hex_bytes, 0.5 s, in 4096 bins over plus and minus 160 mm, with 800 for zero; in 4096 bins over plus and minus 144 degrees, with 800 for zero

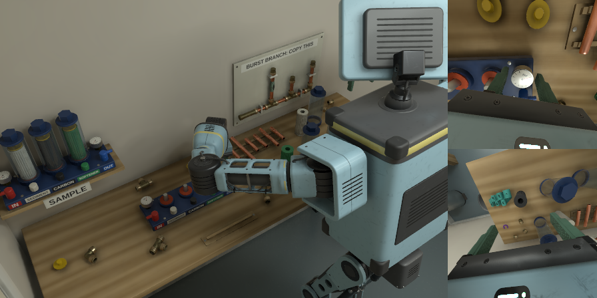R 532 921 1413, 0 100 -1, -84 -1 -53, 110. L -51 1128 1147, -1 100 0, 95 1 30, 56. Base. Camera 1190, -1 67 75, 100 2 0

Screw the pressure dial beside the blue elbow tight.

8008008008008008000008008057FE8027FD47C7D2800800800
